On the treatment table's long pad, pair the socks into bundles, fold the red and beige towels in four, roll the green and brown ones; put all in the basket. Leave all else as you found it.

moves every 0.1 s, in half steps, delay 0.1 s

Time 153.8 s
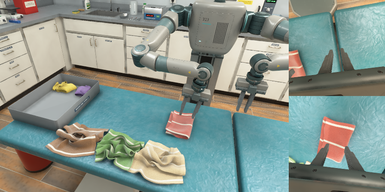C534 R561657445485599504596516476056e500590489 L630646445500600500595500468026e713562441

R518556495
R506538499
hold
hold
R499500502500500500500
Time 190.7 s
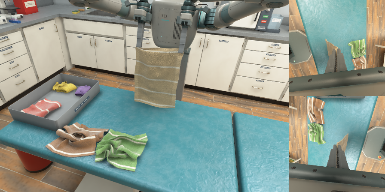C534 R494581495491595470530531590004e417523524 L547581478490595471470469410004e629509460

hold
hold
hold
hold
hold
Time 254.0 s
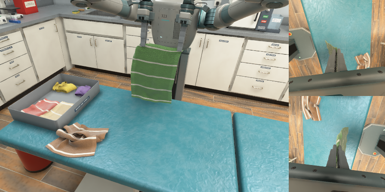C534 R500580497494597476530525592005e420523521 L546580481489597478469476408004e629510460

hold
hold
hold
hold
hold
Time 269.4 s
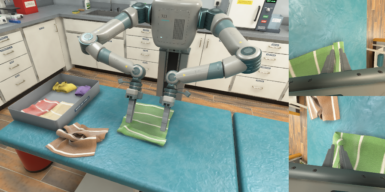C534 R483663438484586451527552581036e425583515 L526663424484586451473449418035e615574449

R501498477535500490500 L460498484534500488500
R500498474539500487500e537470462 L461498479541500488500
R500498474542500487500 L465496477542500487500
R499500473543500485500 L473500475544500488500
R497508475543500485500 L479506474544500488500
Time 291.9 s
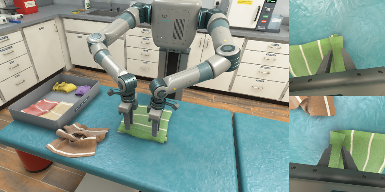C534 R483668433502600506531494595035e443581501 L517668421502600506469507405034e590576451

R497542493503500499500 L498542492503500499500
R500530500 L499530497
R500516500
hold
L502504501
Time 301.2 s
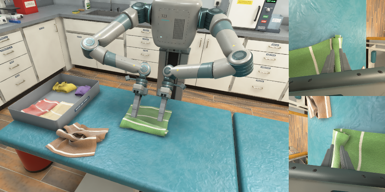C534 R489665450481580443525560576022e425590517 L524663441481580443475440424017e611579450

R501518498525500490500 L501504506527500491500
R501518498525500490500 L501506506526500493500
R500516500527500491500 L503508507526500493500
R502514501527500491500 L502510508526500493500
R502510508526500493500 L503512509525500490500
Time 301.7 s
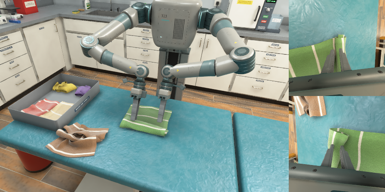C534 R489669450486590458528544585022e426587516 L524665442486590459472456415017e611575449

R505506518524500492500e505484489 L502512511525500490500
R509500530524500492500 L503514514524500492500
R511496538524500492500 L505514515524500492500e494494498
R513494539522500493500 L505512515520500494500e491496499
R512492536518500495500 L504510512518500495500
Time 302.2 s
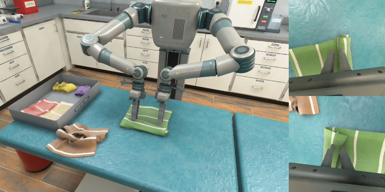C534 R490670453491596473530529591022e426585514 L525668444491596473470472409017e610574449

R507494526 L502506511
hold
hold
hold
hold
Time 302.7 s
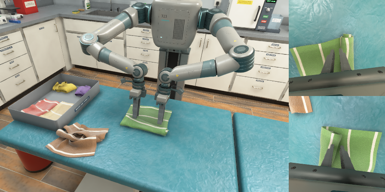C534 R491670458493598480530521593022e426584514 L525669445493598481469479407017e609574449

hold
R500498512503500499492 L501500503503500499496
R500498522507500497500 L498502506507500497500
R499502531512500496500 L497508508511500498500
R499506535515500495500 L497512508515500495500
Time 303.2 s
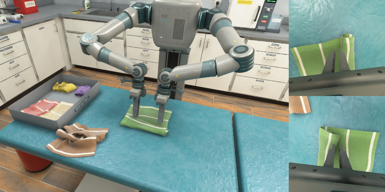C534 R491670460494598483531518593014e425584515 L525670446494598483469482407013e608574449

R500514529515500495500 L498518506515500495500
R501522520512500496500 L498522503512500496500
R502528511509500497500 L499522502508500498500
R501528506508500498500 L500520500506500499500
L500514500
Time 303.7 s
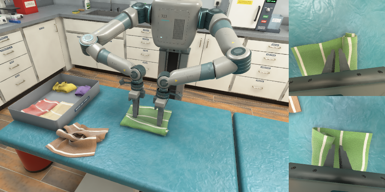C534 R491674464497600491531509595014e425586515 L525674446497600491468491406013e606577449

R501510503503500499500
R501504503500500500497
hold
R500502500500500500500
hold
hold
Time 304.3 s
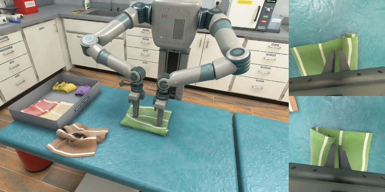C534 R491675464497600493531508595011e425586515 L525675446497600492468492406013e606577450

hold
R499502502500500500540 L502502501500500500516
R499500502500500500540
R499500502500500500540
R501502503500500500520
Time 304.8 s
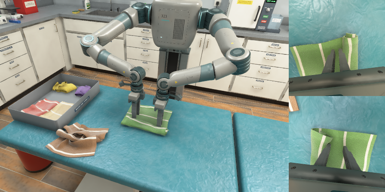C534 R491675463497600493531508595053e425586515 L525675446497600492468492406013e606577450

hold
hold
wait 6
R500484507497500501500 L502484504498500499500
R501466510 L503464507496502500500
R496448509494500501500 L502446508492506502500
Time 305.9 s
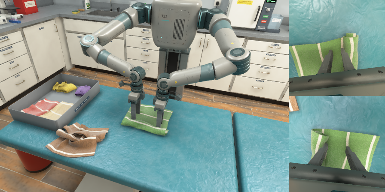C534 R491674463498600493531507595064e425586515 L525675446497600492468492406029e606577450

R493442507493500503500 L500440507489510502500
R493456507 L500454504
R494474506 L501474503
hold
hold
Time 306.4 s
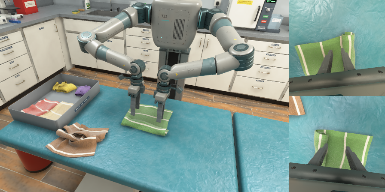C534 R490666465496599490531511595064e422582516 L525666447496599487464486408029e608572449

hold
hold
R493494503 L498492499496508500540e494488498
R488490504 L495488497489514498540
R478484505497500501500 L490480493482522495540
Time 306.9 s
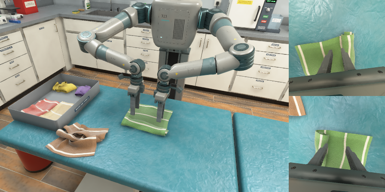C534 R490665465496599490531511595064e422581517 L525665447496599486462486408059e607570448

R471480508 L487476491476528494540
R464476508 L483474489471534493540
R462476507497500501500 L482474488469536492519
R464476508497500501500e471478522 L483476486469536492500
R464476508496500502500 L483478486469536492500
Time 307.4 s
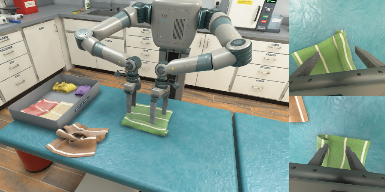C534 R483662466496599488531512594064e416578521 L522661445495595470444473422128e602565448

R466476509 L481480485469536492500
R466476509496500502500 L481482485469536492500
R467476507 L479484484469536492500
R467476507 L479486484469536492500
R467476507497500501500 L480488483469536492500
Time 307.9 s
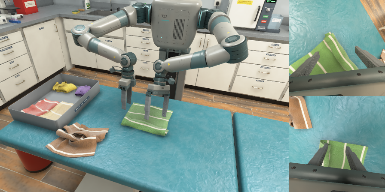C534 R477658467495599486530515594064e412575525 L518658442491588454427463442128e597563448

R468478508497500501500 L479490484468536494500e475492503
R468478508496500502500 L480492483468536494500e475490503
R468478508 L480494483469534492500e475492503
R468480508497502501500 L479496481467530488500
R471478508 L476496478465526484500
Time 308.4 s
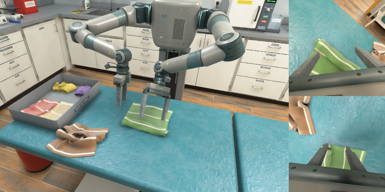C534 R470653469494599484530517594064e407571531 L513656438481577439413457474128e591560449

R471480508 L473498475464524482500
R471480508 L472500473464522479500e447522511
R472482506 L469502470464522479500e456540512
R474482507 L470504469462520478500e465558513
R474482507 L470506469462520478500e472562513
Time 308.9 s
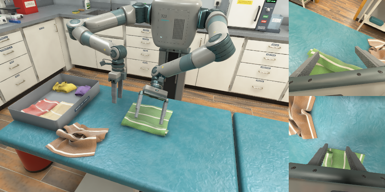C534 R464650470495598483531517593064e404569535 L508656433479564426407465496128e583563451

R474482507 L472508470462520478500e479568515
R473482509 L472510473463520481500e480566516
R474482507 L475512476463520481500e485566516
R475480510 L477514480463522481500e489566517
R473480509 L478518486464522479500e492570519
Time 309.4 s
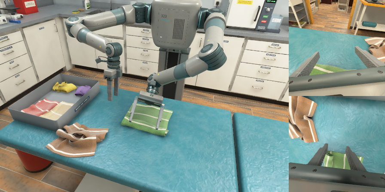C534 R459647471495598484531517593064e401567539 L502658427476547415403480516128e578575453

R472478510 L484528492467518481500e499574521
R472476510 L488538500472514484500e503586525
R476476511 L493548503479510489500e506588528
R483478508 L498552506485506493500e512586529
R490484505 L501540506e509562523
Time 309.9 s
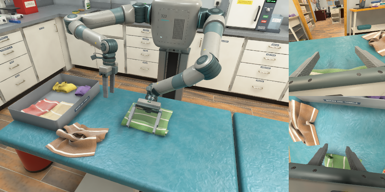C534 R453643473495598484531517593064e398564544 L498665425471531410405497530128e578590458

L502522504496502500500
R499496502
L502500501
hold
hold
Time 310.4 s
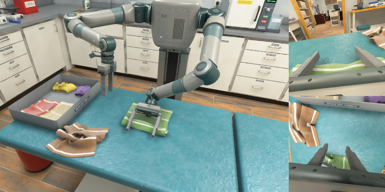C534 R451641474494598484531517593064e397563546 L498670426470528409405500532128e579598460

hold
hold
R504498500
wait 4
L504504505e504514505
L505512510e509526508
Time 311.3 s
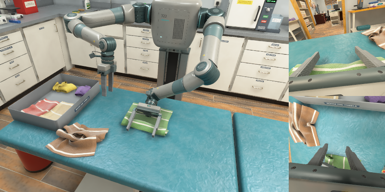C534 R451641473494599484531517593064e397563546 L498670426470528409405500532128e579598460

L509514520e514534511
L512510529e516534513
L512502536
L514498540
L513496542
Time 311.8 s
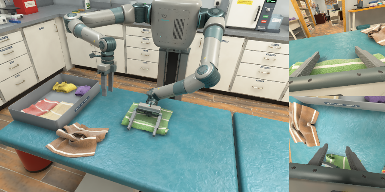C534 R451641473494598484531517593064e397563546 L499672430470528409405500532128e582603462

L514494540
L514494540e512522508
L516492541e521532511
L516490541e521530511
L514488540
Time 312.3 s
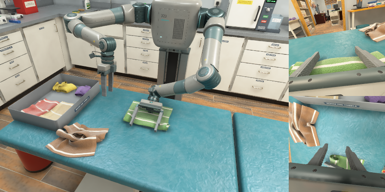C534 R451641473495599484531517593064e397563546 L502671437470528409405500532128e584606463

L512488536
L510490528
L507494519
hold
hold
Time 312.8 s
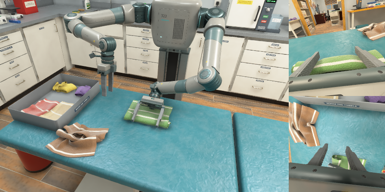C534 R451641473494598484531517593064e397563546 L504670444470528409405500532128e586609464

hold
hold
L503484499504498500500
L501472498509498501500
L502460497511498502500
L502458497512498503500
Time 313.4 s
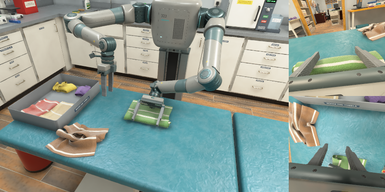C534 R451641473494599484531517593064e397563546 L504668444470530409405499531128e586608464

L504468498
hold
hold
L502496501
hold
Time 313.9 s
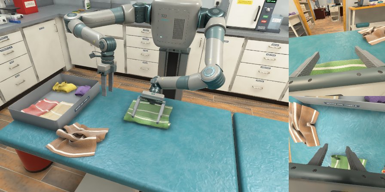C534 R451641473494598484531517593064e397563546 L504663443471534411405497530128e588604461

hold
R507498500500500500492 L504494500506496502492
R511498498 L509490501515492507500
R518500495502500501492 L513484501523488512492
R523502494503500499500 L517480499530484517500
R527504491503500499492 L519478500536480518492
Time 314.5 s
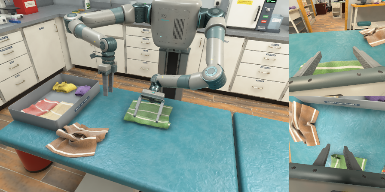C534 R453642473495599484531517594048e398564543 L505661443473542413404489524113e591604460

R528506490503498499500 L521478501537478519500
R528506490503498499500 L521478501537478519492
R528508490506500499500 L519480503537478519500
R530508491 L521482501537478519492
R533508490 L519484503536478521500
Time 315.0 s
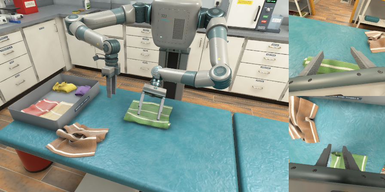C534 R458643471495599487531514594040e401565539 L509658443479559422404474507089e597603459

R531508489503500499497 L521486501536478521492
R532508487503500499497 L521488501537478519500e537494495
R531510489504500498500 L521490501537478519492
R534510488e523504468 L519492503536478518500
R534512488504500498500 L519496503535474516492
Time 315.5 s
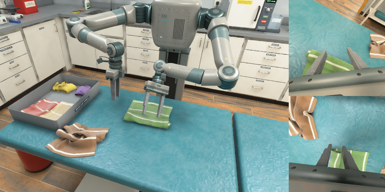C534 R464646468496599489531511594037e405567532 L513655443481576438409462481073e606602458

R534510488506500499500 L519498503534470510500
R534512488 L519500503532466506492
R532514487506500499500 L521500504531464503500
R535514487 L521500504531464503492
R535514487504500498500 L523500505533464505500
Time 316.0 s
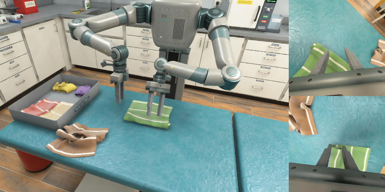C534 R470648465497600493531508595037e409567527 L516656443488587451417464456049e607603458

R536514485504500498500 L523502505533464505492
R536516485506500499500 L523502505530466505500
R539516485506500499500 L521504504531466503497
R538518486506500499500 L521504504531464503500
R538520486 L518504505531464503500
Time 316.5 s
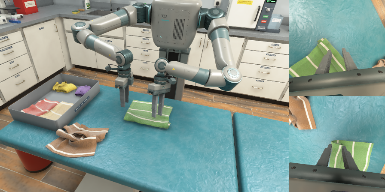C534 R478652461499600497531504595037e416571520 L521657444496596472434476429038e607605460

R538522486504500498500 L517506506531464503500
R539524485504500498500 L515506507531464503500e506498499
R539526485506500499500 L513508506531464503500e507486493
R539530485508500498500 L511514505531466501500e500486493
R536536485511500498500 L510520507531466496500
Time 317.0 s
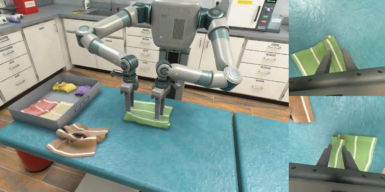C534 R484656458500600500531500595037e421574515 L523658445498600490452491413038e608605460

R531536489510500495500 L507524507528470494500
R527532491509500497500 L504524505522476495500
R518520495 L502516504514486497500
L502508504507492497500
hold
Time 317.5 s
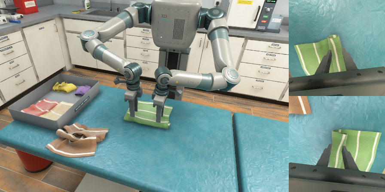C534 R490663456502600506531493595037e429578510 L524663445502600507468507406038e605606460

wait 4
R499498502
hold
hold
R499498502
hold
hold
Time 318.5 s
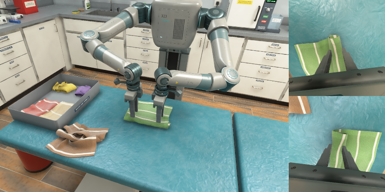C534 R489663456502600506531493595037e429579510 L524663445502600507469507405038e605606460

R497512498507500497508 L498512496506500499507
R494526494512500496500 L494528491512500496500
R494540494515500495500 L492540490515500495500
R496546495512500496500 L494546494512500496500
R498548499e523524491 L498546496508500498500
